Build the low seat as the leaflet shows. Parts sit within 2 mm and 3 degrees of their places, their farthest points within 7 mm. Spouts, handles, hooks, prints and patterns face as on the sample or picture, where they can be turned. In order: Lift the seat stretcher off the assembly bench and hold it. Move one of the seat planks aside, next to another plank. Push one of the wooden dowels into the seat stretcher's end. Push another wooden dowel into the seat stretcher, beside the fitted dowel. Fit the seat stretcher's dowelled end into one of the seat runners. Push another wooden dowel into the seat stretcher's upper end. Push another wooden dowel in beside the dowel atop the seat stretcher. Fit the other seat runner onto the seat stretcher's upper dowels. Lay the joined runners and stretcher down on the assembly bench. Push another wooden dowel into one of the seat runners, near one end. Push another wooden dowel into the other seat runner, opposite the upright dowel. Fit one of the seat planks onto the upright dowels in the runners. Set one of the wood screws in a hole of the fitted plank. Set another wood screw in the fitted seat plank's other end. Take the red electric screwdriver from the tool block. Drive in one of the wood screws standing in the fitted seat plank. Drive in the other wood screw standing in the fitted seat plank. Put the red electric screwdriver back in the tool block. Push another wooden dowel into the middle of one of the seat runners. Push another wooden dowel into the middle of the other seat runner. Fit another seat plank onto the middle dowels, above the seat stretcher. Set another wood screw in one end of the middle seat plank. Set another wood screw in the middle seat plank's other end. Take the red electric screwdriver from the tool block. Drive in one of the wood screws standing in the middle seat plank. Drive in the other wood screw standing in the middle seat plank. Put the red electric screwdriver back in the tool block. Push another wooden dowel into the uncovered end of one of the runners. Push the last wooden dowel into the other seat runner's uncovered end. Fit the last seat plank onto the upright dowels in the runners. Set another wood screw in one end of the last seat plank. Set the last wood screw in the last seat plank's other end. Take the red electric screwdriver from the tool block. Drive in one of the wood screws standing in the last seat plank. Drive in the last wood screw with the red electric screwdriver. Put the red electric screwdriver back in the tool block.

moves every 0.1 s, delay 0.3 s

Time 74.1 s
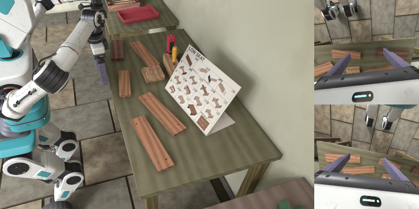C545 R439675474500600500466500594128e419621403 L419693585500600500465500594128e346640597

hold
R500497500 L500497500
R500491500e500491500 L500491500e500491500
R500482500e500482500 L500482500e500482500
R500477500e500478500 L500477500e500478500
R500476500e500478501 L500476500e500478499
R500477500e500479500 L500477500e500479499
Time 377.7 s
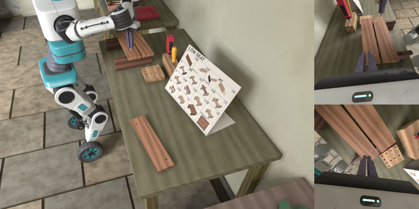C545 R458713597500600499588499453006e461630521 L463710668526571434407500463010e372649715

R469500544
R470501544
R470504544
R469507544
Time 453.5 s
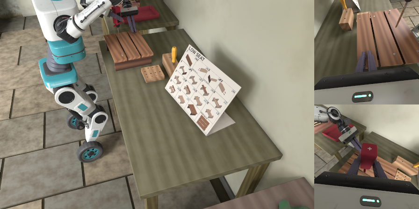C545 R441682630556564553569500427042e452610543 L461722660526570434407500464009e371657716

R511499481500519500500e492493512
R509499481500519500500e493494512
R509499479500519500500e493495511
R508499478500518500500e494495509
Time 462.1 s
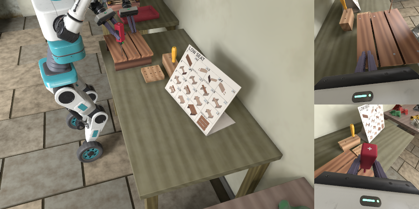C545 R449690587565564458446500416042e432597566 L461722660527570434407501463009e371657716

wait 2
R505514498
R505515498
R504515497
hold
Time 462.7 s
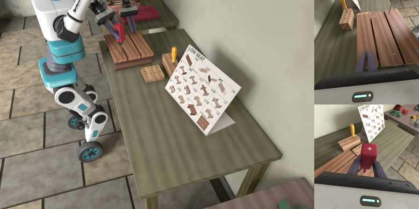C545 R449690587565564458446500416042e432597566 L461722660527570434407501463009e371657716

R504516497
hold
hold
R505517497
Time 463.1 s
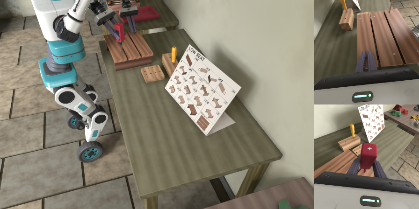C545 R449690587565563458446500416042e432597566 L461722660527570434407501463009e371657716

hold
hold
R505518497
hold
hold
hold
R505519497
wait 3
R503510498 L499501503
R501501500 L498492506
R500491500 L497478509
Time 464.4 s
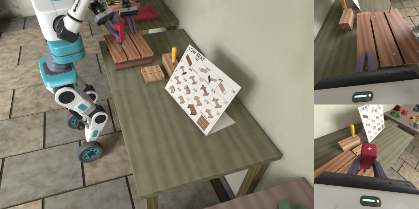C545 R449690587565563458446500416042e432597567 L461722660527570434407501463009e371657716

R503483500 L496468510e492482503
R517482501501495499500 L496473509e494484502
R534488503500489500500 L497484506
R546494504500486500500 L500494502
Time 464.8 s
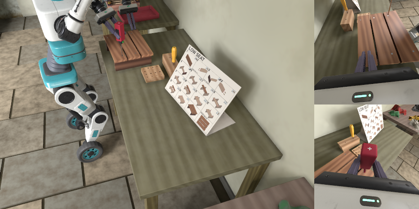C545 R449688587564564457444499417042e431597566 L460716663526571434407500464009e369655717

R550498505500485499500 L500499500
R551499506500484499500
R552499506500484500500e514507466
R551500506500483500500e518515463
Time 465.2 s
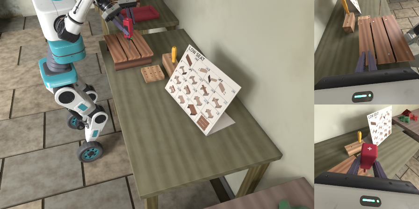C545 R465683588570564468458500409042e436595554 L459710665526571434407500464009e367650718

R551501507500483499500e528529458
R551505506500484499500e532541457
R552509506501484499500e529546458
R551511506501484499500e521542463
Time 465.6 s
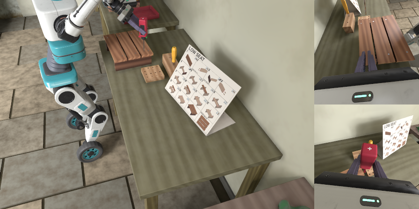C545 R488683591575564485482499402042e443600539 L459710665526571434407500464009e367650718

R548512506501484499500e513537469
R547513506500485499500e509534474
R546513505500485499500e506527482
R536509504501488499500
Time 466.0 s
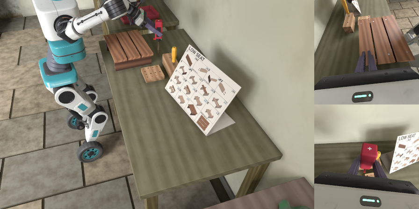C545 R507687593577564502502500400042e455618521 L459709665526571434407500464009e367650718

R522505503501493500500
R509501503500497500500e502508497
R502499502500499499500e501505498
hold
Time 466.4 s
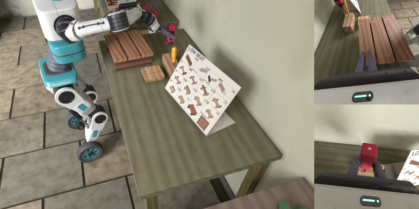C545 R527693595575564518524500403042e458629513 L459710665526571434407500464009e367650718

hold
hold
hold
hold
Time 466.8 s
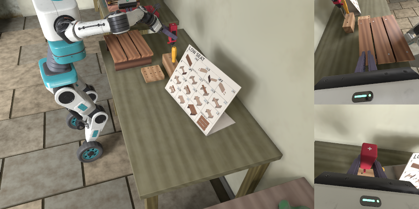C545 R529693595575563519525500403042e458631512 L459710665526571434407500464009e368650718

hold
hold
R498499500
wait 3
R496503503
R492507506
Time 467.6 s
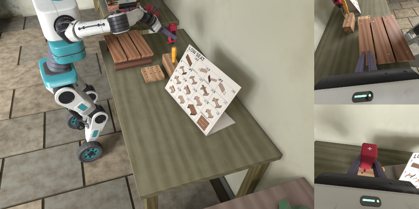C545 R528693595575563519525500403042e458631512 L459710665526571434407500464009e368650718

R493509505500499500500
R497509502
R499508499
R499507499
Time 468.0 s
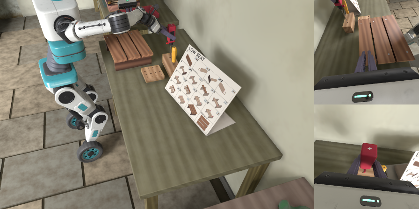C545 R526696597575563519525500403042e459631513 L459710665526571434407500464009e368650718

hold
hold
hold
R500504500
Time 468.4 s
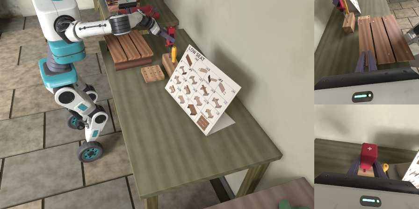C545 R526699597575564520526500403042e459633513 L459710665526571434407500464009e368650718

R500510500
R499516500
R499520500e504508505
R499521500e504508506
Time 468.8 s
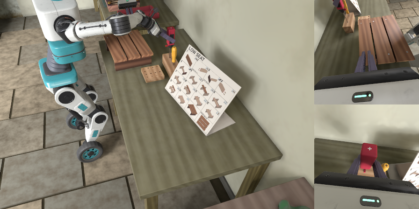C545 R526700597575563520526500403042e460634514 L459710665526571434407500464009e368650718

R500520500e503507503
R500515500
R499510500
R499504500
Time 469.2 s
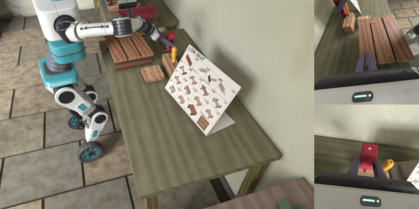C545 R526710597575563520526500403042e461637515 L459710665526571434407500464009e368650718

hold
hold
R500500500500500500522
hold
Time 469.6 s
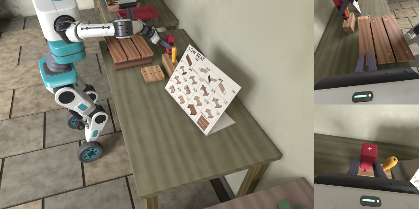C545 R526713597575563520526500403042e462640516 L459710665526571434407500464009e368650718

hold
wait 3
R499496499 L499498502500500500540
R497488499 L498493505500500500540
R494476498 L497487508500500500540
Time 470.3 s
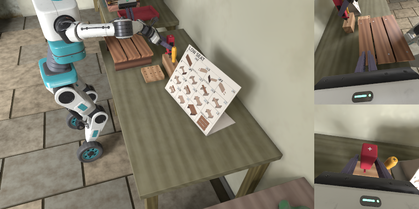C545 R526713597575563520526500403064e462640516 L459710665526571434407500464009e368650718

R492466498e492482491 L496483511500500500540
R492460498e491479491 L495481513500500500540
R491459498e490480491 L495479514500500500523
R493466498 L495479514
